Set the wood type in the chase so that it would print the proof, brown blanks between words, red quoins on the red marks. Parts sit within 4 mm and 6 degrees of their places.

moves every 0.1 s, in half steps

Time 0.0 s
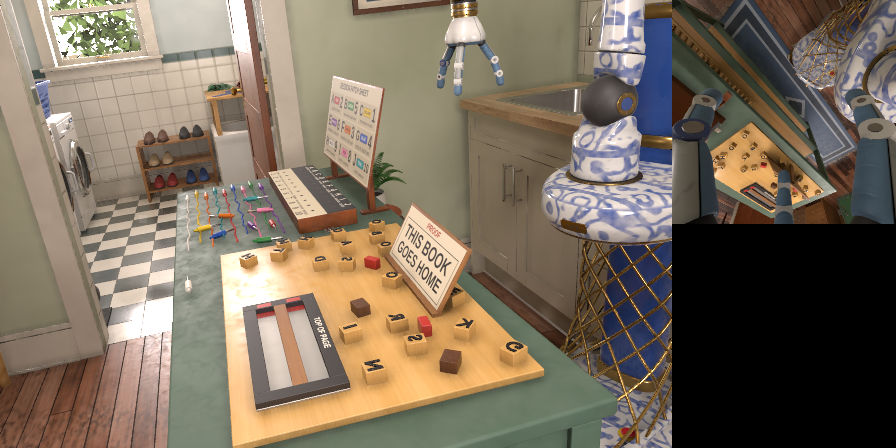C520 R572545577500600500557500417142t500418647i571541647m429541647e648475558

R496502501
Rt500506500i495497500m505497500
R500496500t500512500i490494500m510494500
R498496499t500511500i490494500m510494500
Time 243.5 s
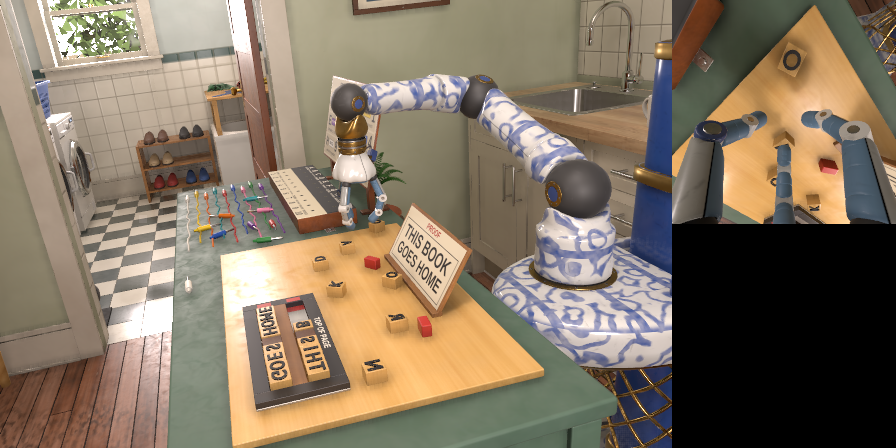C520 R503604531498600503553504415046t500469647i527516646m473516647e572553561

R548508592502490500500
R530510562502492498500
R514510530
R502506512
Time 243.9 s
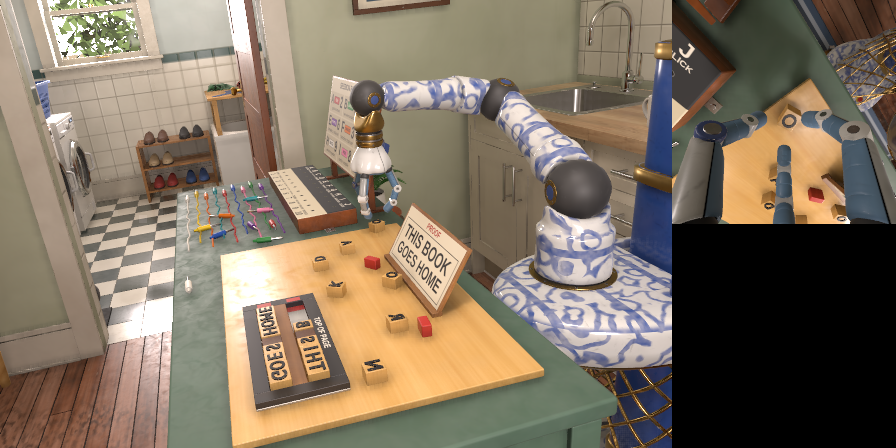C520 R511605545497600504558505418046t500469647i527516646m473516647e583556565

hold
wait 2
R496504500
hold
hold
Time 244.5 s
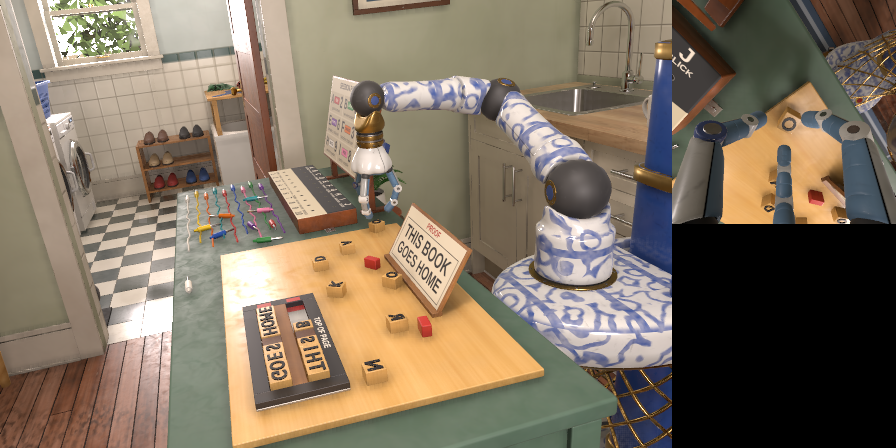C520 R511605545498600504557505418046t500469647i527516646m473516647e583556565

hold
R492510502500498500500
R490520504500496502500
R490528504
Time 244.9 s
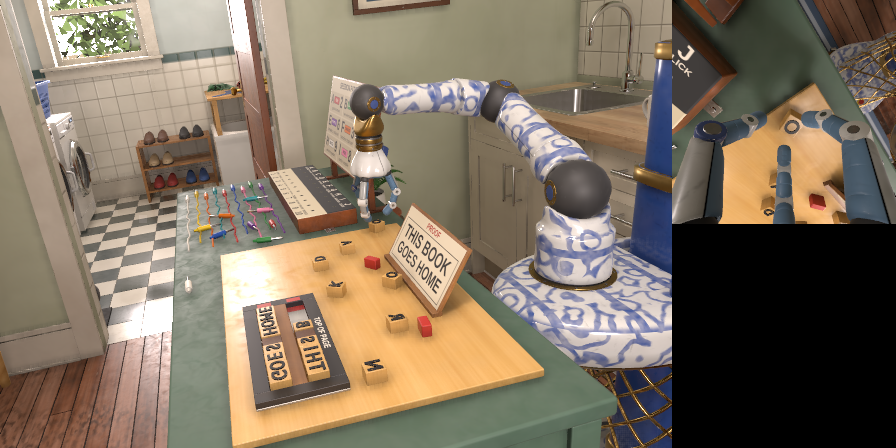C520 R510608546497600505559506419046t500469647i527516646m473516647e583557566

R494532504t500503500i498499500m502498500
R494528502t500509500i493496500m507496500
R496516500t500513500i490494500m510494500
R496508500t500506500i490494500m510494500
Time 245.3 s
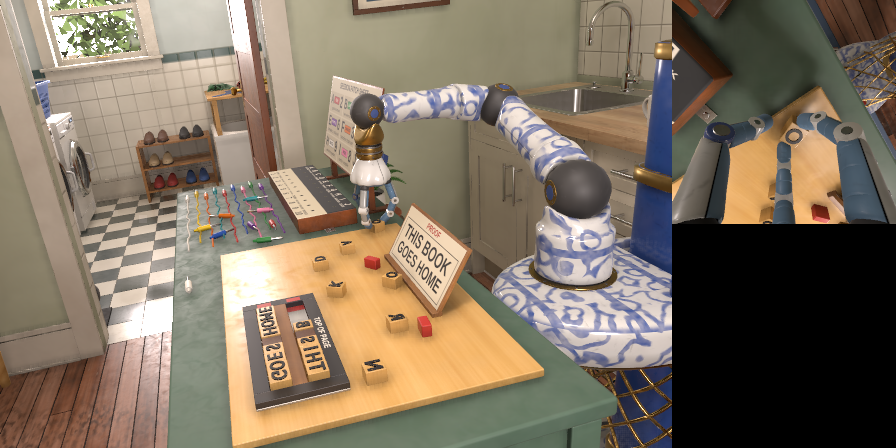C520 R510612546497600505559506419031t500479647i521512647m478512647e583559566

Rt500505500i501500500m501500500
Rt500502499i496499498m504499498
Rt500504497i493498496m507497496
hold
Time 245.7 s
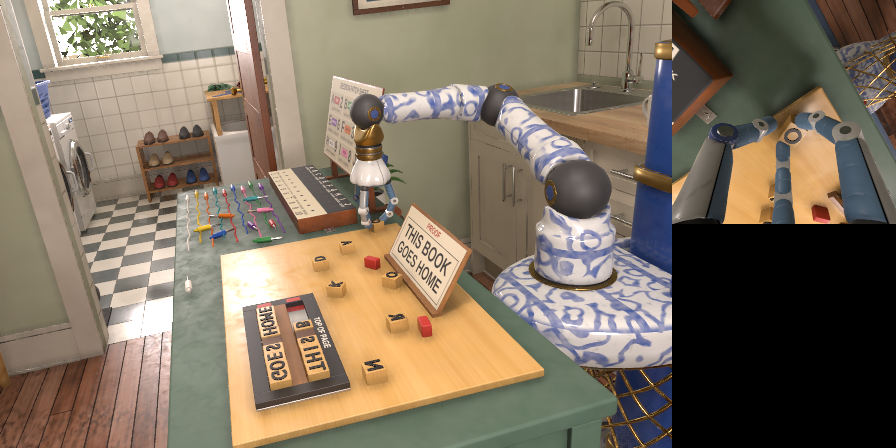C520 R510612546497600505559506419026t500483645i521510646m479510646e583559566

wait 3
Rm507499498
hold
R498498500
R498488500e540494504
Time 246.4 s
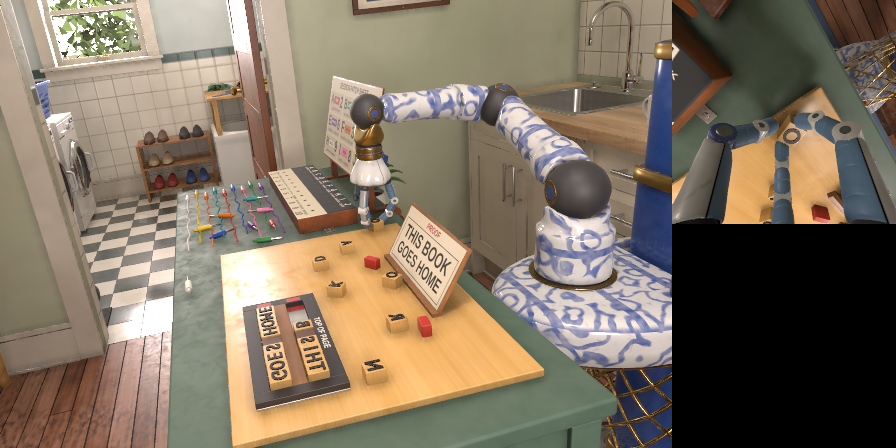C520 R510612546497600505559506419025t500484644i521510646m479509646e583559566

R494476494e536490502
R488464482498502500500
R482462460498506500500
R470472428498508502500
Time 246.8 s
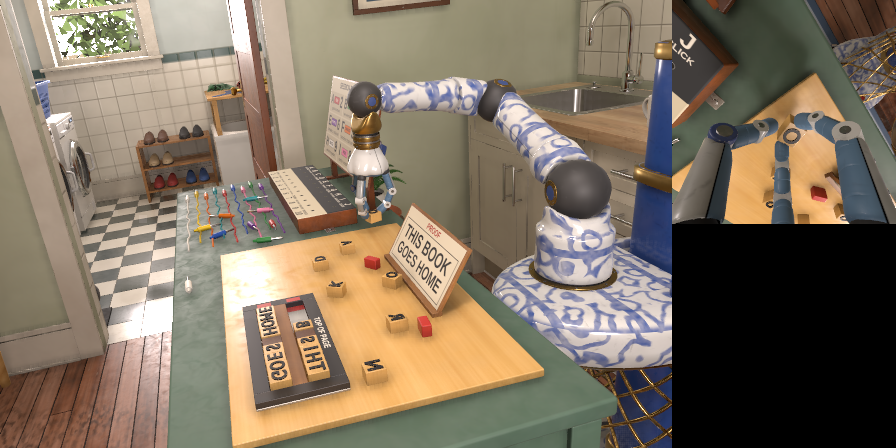C520 R508605542496600504557505418025t500484644i521510646m479509646e580555564

R460484402496510502500e484472482
R454494386496512504500e472474478
R452500380494514504500e468474474
R452502380494514504500e464474470
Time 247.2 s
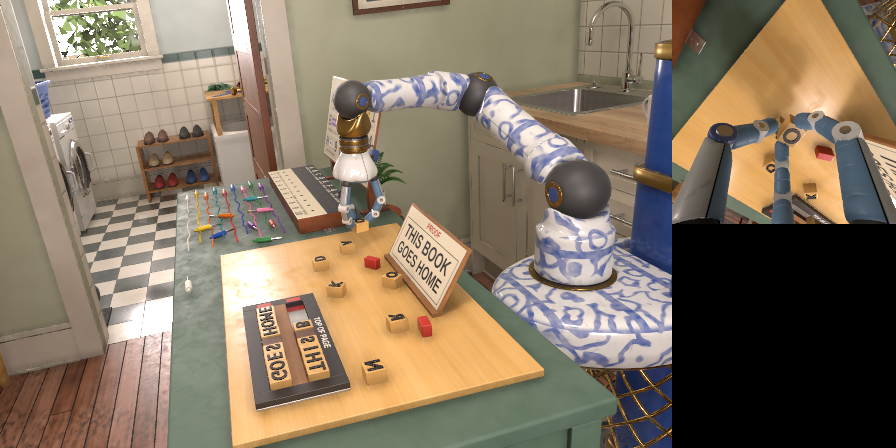C520 R499602518494600502549505413025t500484644i521510646m479509646e566550557

R450504378494514504500e460474464
R450504378494514504500e460472458
R450502378494512504500e460474452
R450502376494512506500e460476448
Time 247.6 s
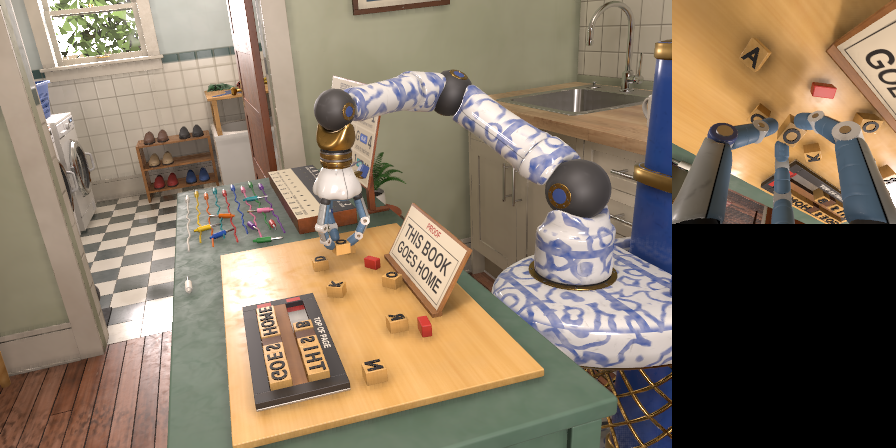C520 R489602491492600500540504408025t500484644i521510646m479509646e549546543

R452502376496514506500e462478442
R452502376496514506500e464478436
R450502380494514506500e468480434
R450502382494514506500e470484432
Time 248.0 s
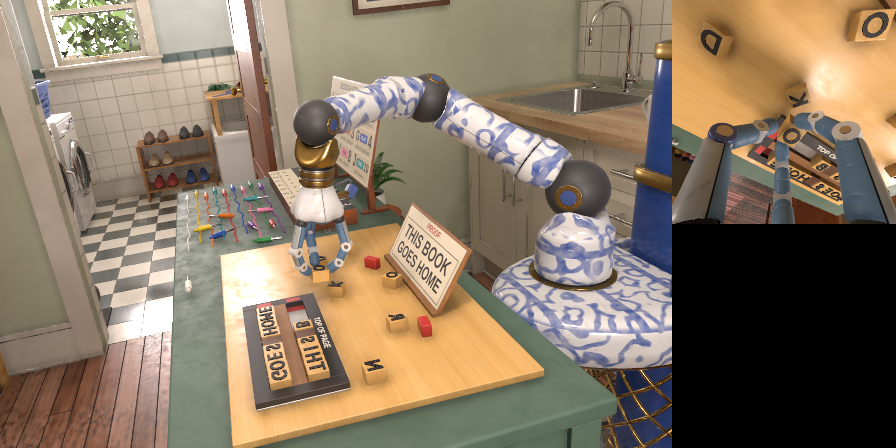C520 R480602465489599500530503405025t500484644i521510646m479509646e534546524

R456508394496512504500
R466518418496508504500
R476522448496506504500
R484520476
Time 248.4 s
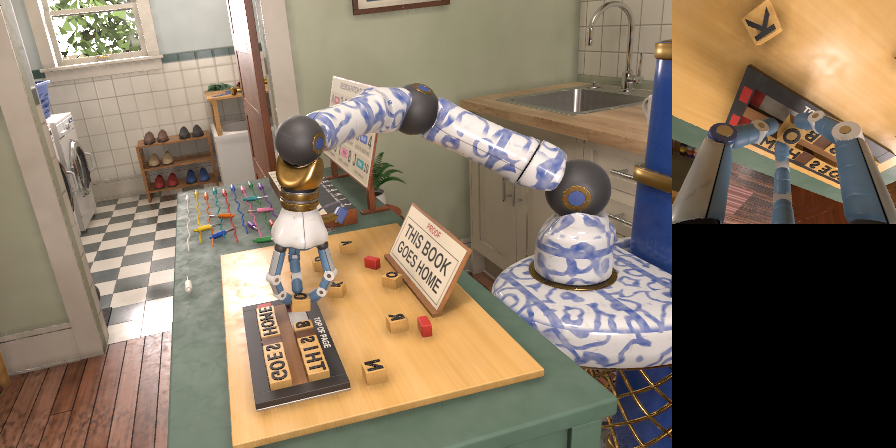C520 R473605447486599499523502403025t500484644i521510646m479509646e526548509

R490516492
R494508498
hold
hold
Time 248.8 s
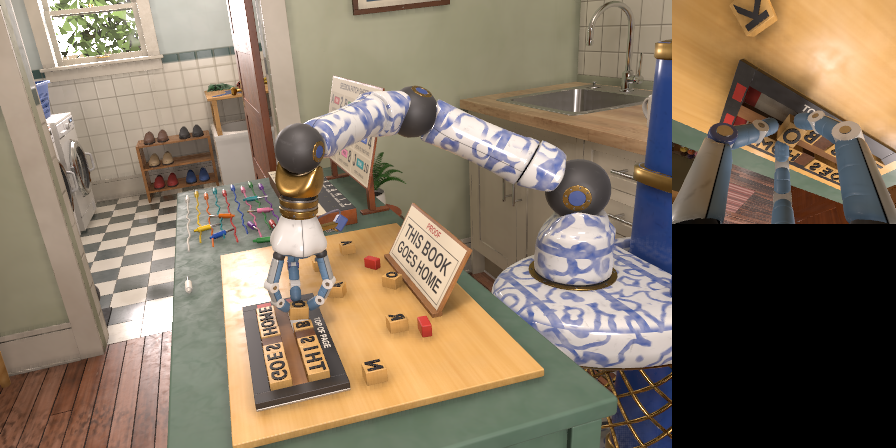C520 R473607446486599498523502403025t500484644i521510646m479509646e526549509

hold
hold
hold
R492500498
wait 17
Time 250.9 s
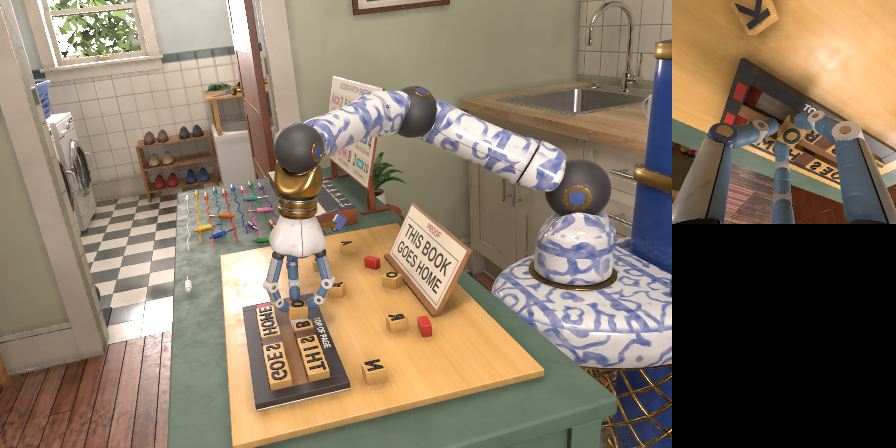C520 R472607446486599498523502403025t500484644i521510646m479509646e526549509

R496508496500498500500t500499501i495499499m505500498
R498514494502496500500t500500501i494499498m507499498
R500512494i493499498
R500508496t500501500
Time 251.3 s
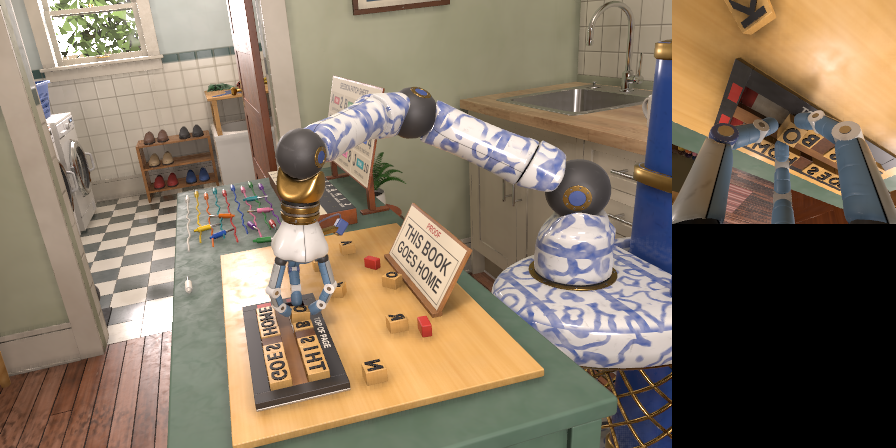C520 R473609445486599499525503403025t500484645i521510646m479509646e526549509

R498506498
R498506496
R496506496500500496500
R494506496502500490500
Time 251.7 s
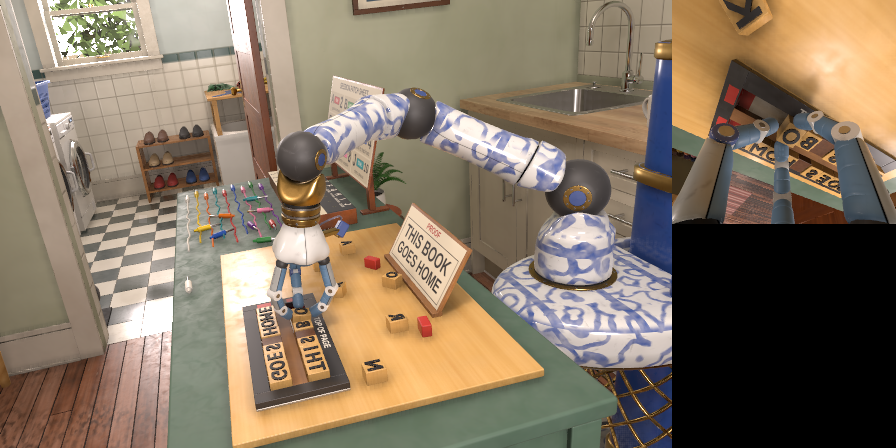C520 R473610445488599500525503403025t500484645i520509646m479509646e525550508

R490508494504500486500i494499498
R488508494504500484500e500498496
R490506496502500486500
R492506496500500490500
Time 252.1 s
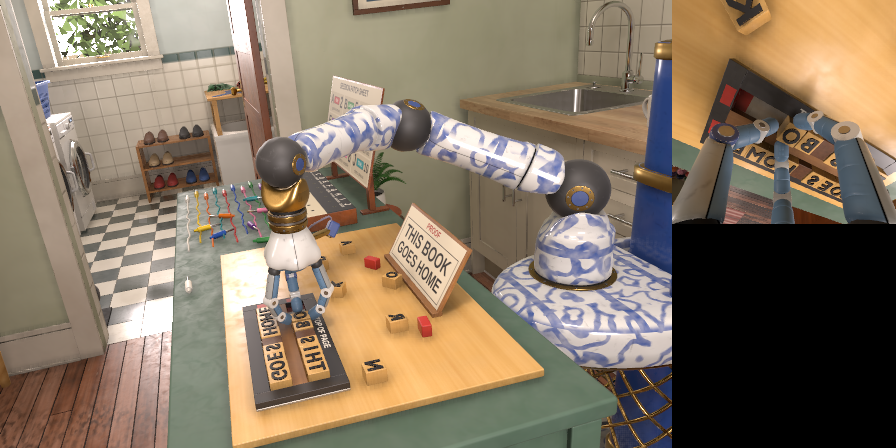C520 R473611444498600502525502403025t500484645i520509646m479509646e522554503

hold
hold
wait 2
Rt500499500i495500498m507500498
R494500498t500494501i499502500m502502499
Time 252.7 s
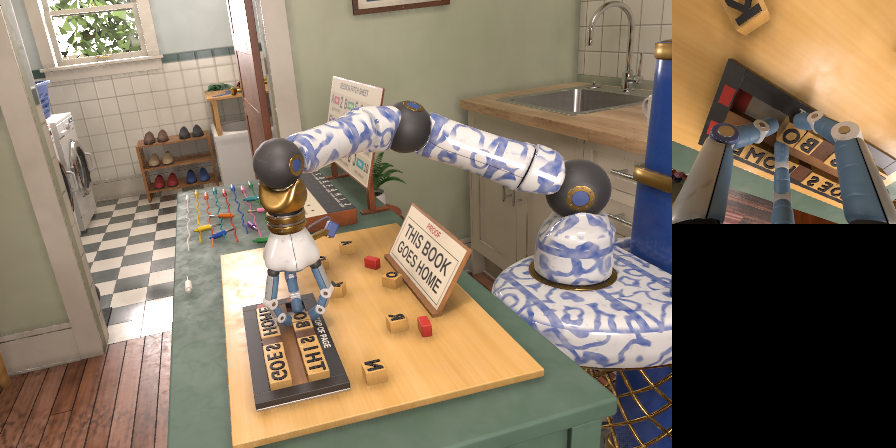C520 R473612444499600502525502403025t500484645i520509646m479509646e522555502

Rt500489502i503504501m498505500
Rt500488502i504505501m496506501
Rt500492501i504504501
hold
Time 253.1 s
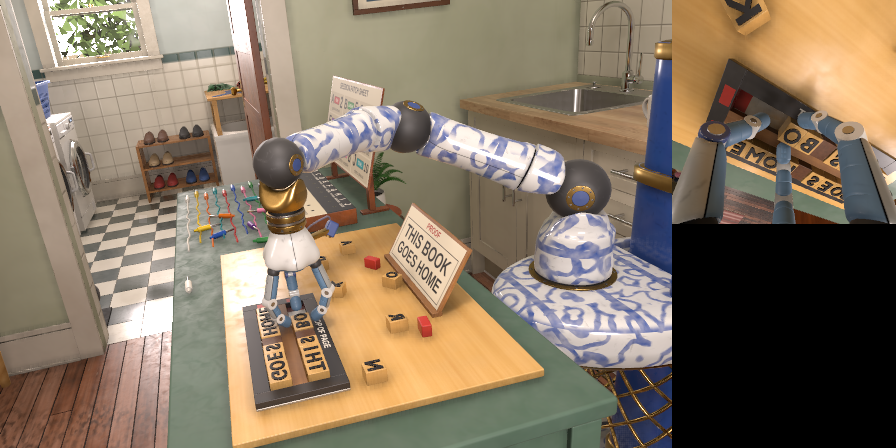C520 R473611444499600502525502403040t500472647i524514647m476514647e522555502

Ri501501500m499501500
hold
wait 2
R494490498
R496480500
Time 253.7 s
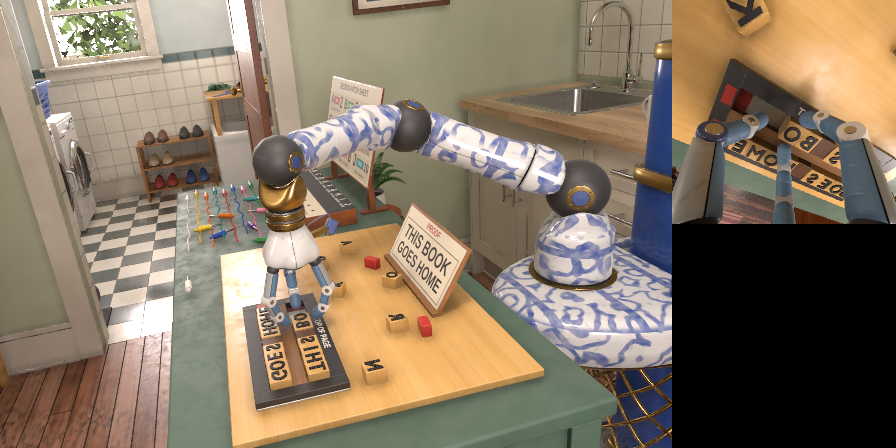C520 R473610444499600502525502403042t500471647i525515647m475515647e522554502

R506472506502508500500
R518468516506518500500t500498500i502501500m499501500
R544476534510534500500
R566490552514548500500e562426568
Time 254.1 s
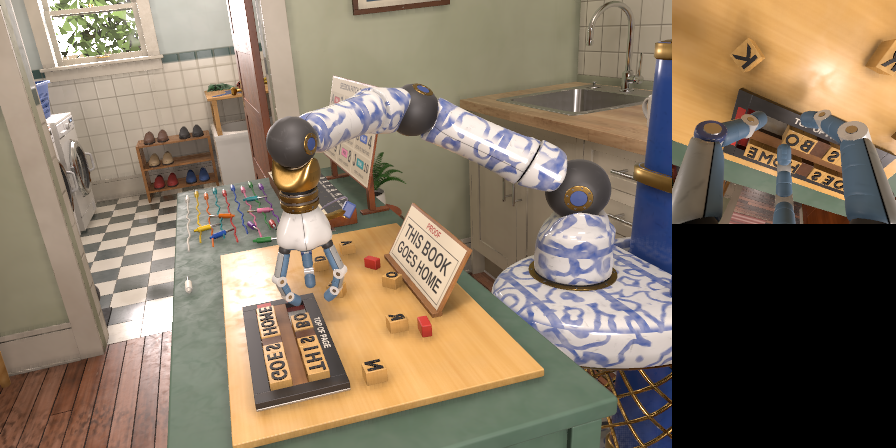C520 R481604450499600508506508400045t500469647i526515647m474515647e526547505

R580496562516556498500e572424570
R586498566516558496500e580424564
R590500568518560494500e586426558
R586502566516560492500e586430550
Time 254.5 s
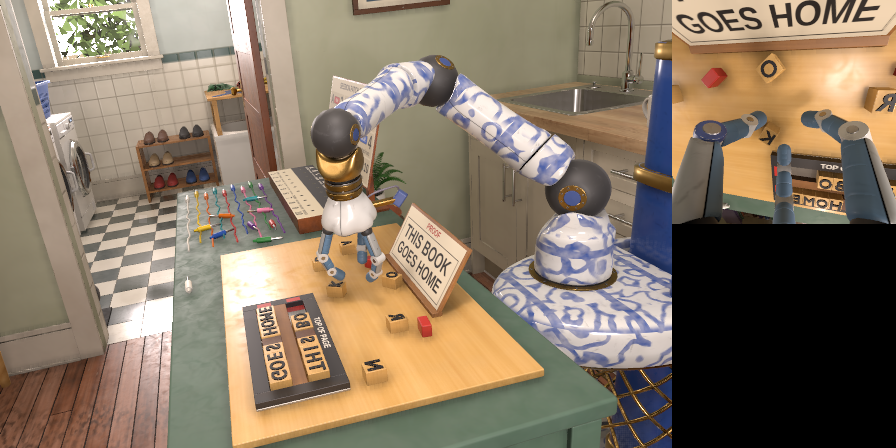C520 R501603465506598519463520409046t500469647i527516647m474516647e537536516

R576504558514556490500e582440542
R564508550512548490500e574450534
R540510532508534492500
R518508516504518494500
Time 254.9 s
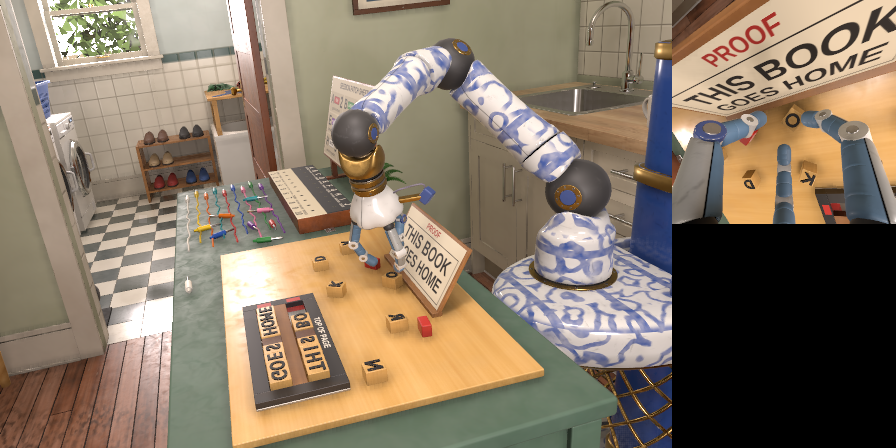C520 R514605474518596522439529426046t500469647i527516647m474516647e546530520

R502506504502508496500
R498504500
R496502498
hold
hold
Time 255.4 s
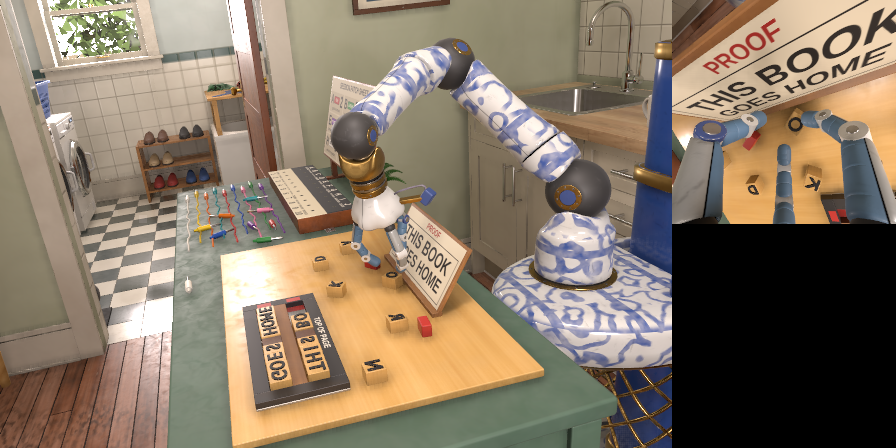C520 R514605475519595523438530428046t500469647i527516647m474516647e546529520

R496502496504502494500
R496506494510506490500
R494512494510506490500
R496518496508506492500
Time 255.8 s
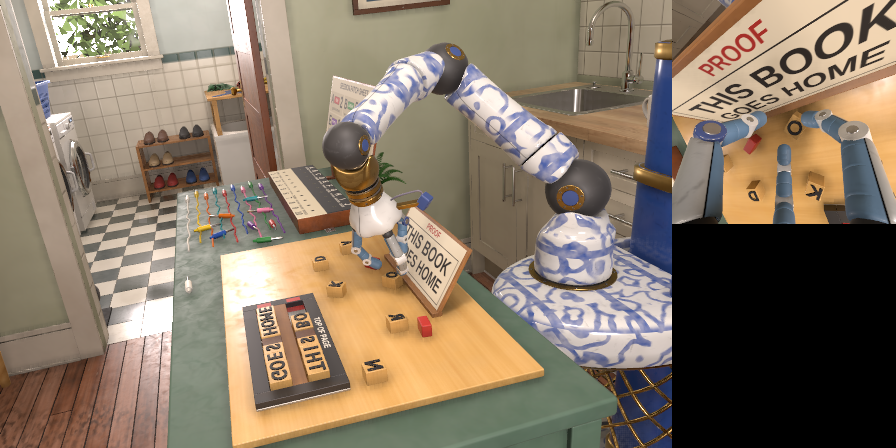C520 R515607474526592528437538432046t500469647i527516647m474516647e542531517

R496524496504504494500
R494528496t500503500i497498500m503498500
R494522498t500509500i492495500m508495500
R494514498t500512500i489494500m511493500
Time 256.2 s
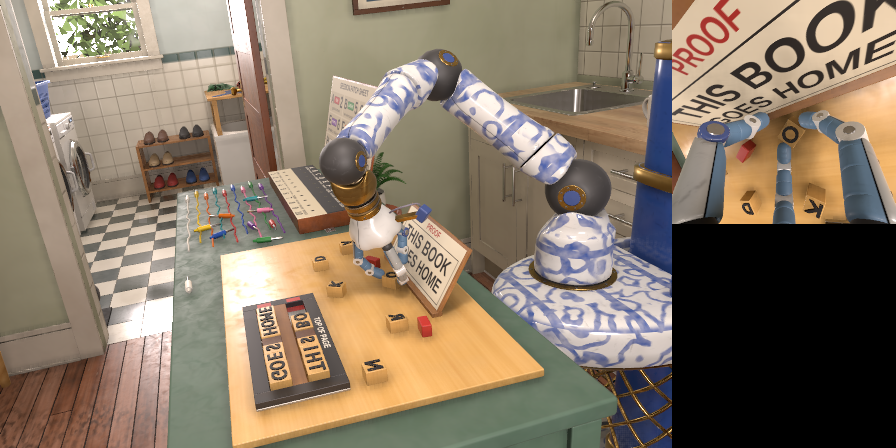C520 R515611474529591529437541434036t500474647i523513647m478513647e539534516

Rt500503499i497498499m504498499
Rt500503498i494497497m506497497
R496502500i493498496m507498496
Rt500505499i491496497m509496497
